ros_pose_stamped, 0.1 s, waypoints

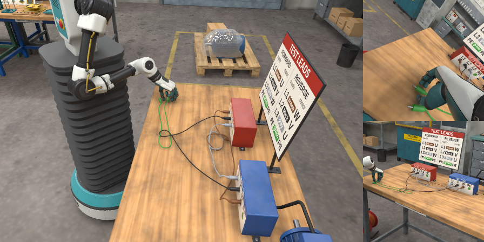R 265 -310 15, 0 1 -100, 82 -57 0, 26, tips 15 27 125, 23 67 126, 6 67 125, -10 40 66, -21 39 60. Base. Camera -413 -1290 780, 49 62 -61, 80 -60 2
pose: {position: {x: 0.2654, y: -0.3097, z: 0.0149}, orientation: {x: -0.887, y: -0.462, z: -0.001, w: 0.003}}
gripper: {position: 0.0258}
thumb: {thumb_x: 0.0151, thumb_y: 0.0265, thumb_z: 0.1245}
index: {index_x: 0.0234, index_y: 0.0675, index_z: 0.1256}
middle: {middle_x: 0.0065, middle_y: 0.0672, middle_z: 0.1255}
ring: {ring_x: -0.0098, ring_y: 0.0402, ring_z: 0.0659}
little: {little_x: -0.0211, little_y: 0.0390, little_z: 0.0598}
base: {forward: 0.0000, left: 0.0000, turn_left: 0.000}

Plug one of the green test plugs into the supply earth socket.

pose: {position: {x: 0.2653, y: -0.3098, z: 0.0146}, orientation: {x: -0.887, y: -0.462, z: -0.001, w: 0.003}}
gripper: {position: 0.0154}
thumb: {thumb_x: 0.0152, thumb_y: 0.0315, thumb_z: 0.1245}
index: {index_x: 0.0239, index_y: 0.0613, index_z: 0.1256}
middle: {middle_x: 0.0065, middle_y: 0.0622, middle_z: 0.1254}
little: {little_x: -0.0209, little_y: 0.0390, little_z: 0.0599}
